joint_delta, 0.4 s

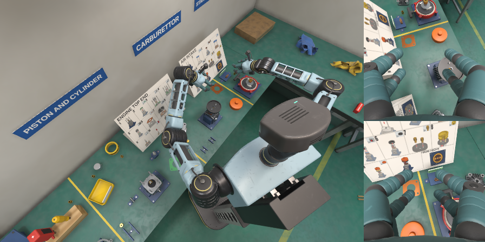R joints 71 78 -79 104 -120 40 -57, 602 -380 252, 74 7 -67, 9 -100 0, 32, tips 19 -24 131, 19 24 131, -19 24 131, -19 -24 131. L joints 64 1 -41 66 -107 84 -132, 555 -105 317, 0 -69 -72, -100 -1 0, 61, tips 18 38 131, 19 -39 131, -19 -40 131, -19 39 131. Torso joints 793. Base. Camera 56 337 1144, 38 -22 -90, -49 -87 0

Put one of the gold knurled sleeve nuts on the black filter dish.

R500500500501500500500501t500500500i500501500m500500500r500500500 L475637543675469516679472t500487500i500515500m500515500r500485500 B500500500
